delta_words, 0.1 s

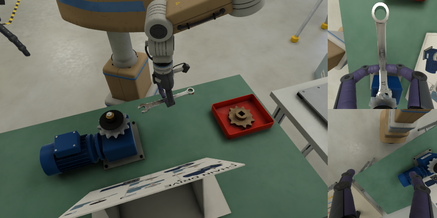R -532 379 587, 0 100 0, 95 0 -32, 126, tips 0 -74 146, 0 74 147. L -27 565 501, -1 100 0, 39 0 -92, 11, tips 0 15 130, 0 -13 131. Base. Camera 718, -4 77 63, 100 6 0

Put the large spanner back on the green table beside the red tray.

R right 0 tipaway 0t500500500i500500500 L right 37 down 11 away 25 ccw 26 close 11t500496498i500506497 B500500500
